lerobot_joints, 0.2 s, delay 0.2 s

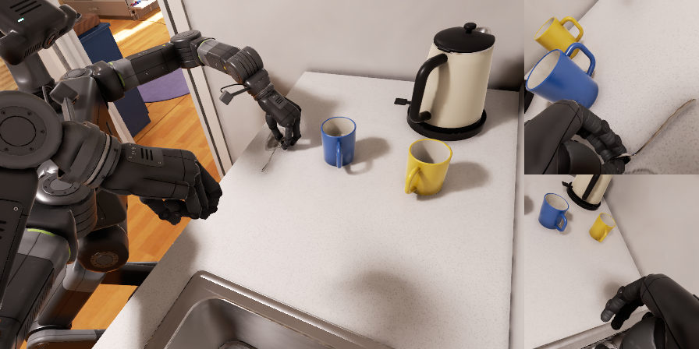R joints 72 105 -10 124 -68 98 -149, 260 -390 248, 0 0 -100, 100 0 0, 24, tips 15 27 124, 24 66 126, 6 66 125, -9 40 66, -21 39 59. L joints 92 23 -82 97 -104 63 -159, 502 -40 15, -1 1 -100, -58 81 2, 0, tips 15 -40 123, 24 -52 125, 6 -52 125, -10 -40 60, -21 -40 55. Torso joints 227. Camera 322 -730 595, 11 72 -69, 94 -30 -16
{"right_j1.pos": 72.0, "right_j2.pos": 104.9, "right_j3.pos": -10.2, "right_j4.pos": 124.4, "right_j5.pos": -67.9, "right_j6.pos": 98.2, "right_j7.pos": -149.1, "right_grip.pos": 25, "right_thumb_x.pos": 14.9, "right_thumb_y.pos": 27.0, "right_thumb_z.pos": 124.4, "right_index_x.pos": 23.8, "right_index_y.pos": 66.4, "right_index_z.pos": 125.5, "right_middle_x.pos": 6.0, "right_middle_y.pos": 65.7, "right_middle_z.pos": 125.4, "right_ring_x.pos": -9.5, "right_ring_y.pos": 40.4, "right_ring_z.pos": 66.1, "right_little_x.pos": -20.9, "right_little_y.pos": 39.5, "right_little_z.pos": 59.2, "left_j1.pos": 92.3, "left_j2.pos": 23.3, "left_j3.pos": -81.8, "left_j4.pos": 96.5, "left_j5.pos": -104.4, "left_j6.pos": 62.8, "left_j7.pos": -159.4, "left_grip.pos": 0, "left_thumb_x.pos": 15.1, "left_thumb_y.pos": -39.7, "left_thumb_z.pos": 123.3, "left_index_x.pos": 23.9, "left_index_y.pos": -52.1, "left_index_z.pos": 125.1, "left_middle_x.pos": 5.8, "left_middle_y.pos": -52.1, "left_middle_z.pos": 124.6, "left_ring_x.pos": -9.6, "left_ring_y.pos": -40.3, "left_ring_z.pos": 59.7, "left_little_x.pos": -21.1, "left_little_y.pos": -39.9, "left_little_z.pos": 54.5, "t1.pos": 227.2}

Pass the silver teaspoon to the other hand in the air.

{"right_j1.pos": 62.2, "right_j2.pos": 102.7, "right_j3.pos": -2.9, "right_j4.pos": 124.8, "right_j5.pos": -70.5, "right_j6.pos": 97.1, "right_j7.pos": -145.5, "right_grip.pos": 25, "right_thumb_x.pos": 15.0, "right_thumb_y.pos": 26.9, "right_thumb_z.pos": 124.5, "right_index_x.pos": 23.8, "right_index_y.pos": 65.7, "right_index_z.pos": 125.7, "right_middle_x.pos": 6.0, "right_middle_y.pos": 65.9, "right_middle_z.pos": 125.5, "right_ring_x.pos": -9.7, "right_ring_y.pos": 40.4, "right_ring_z.pos": 66.4, "right_little_x.pos": -21.5, "right_little_y.pos": 39.7, "right_little_z.pos": 59.0, "left_j1.pos": 92.6, "left_j2.pos": 23.4, "left_j3.pos": -81.6, "left_j4.pos": 96.5, "left_j5.pos": -104.0, "left_j6.pos": 63.2, "left_j7.pos": -159.5, "left_grip.pos": 0, "left_thumb_x.pos": 17.1, "left_thumb_y.pos": -56.7, "left_thumb_z.pos": 117.3, "left_index_x.pos": 21.0, "left_index_y.pos": -42.1, "left_index_z.pos": 121.1, "left_middle_x.pos": 5.8, "left_middle_y.pos": -44.1, "left_middle_z.pos": 120.6, "left_ring_x.pos": -9.6, "left_ring_y.pos": -41.3, "left_ring_z.pos": 56.7, "left_little_x.pos": -21.0, "left_little_y.pos": -40.7, "left_little_z.pos": 51.5, "t1.pos": 227.3}
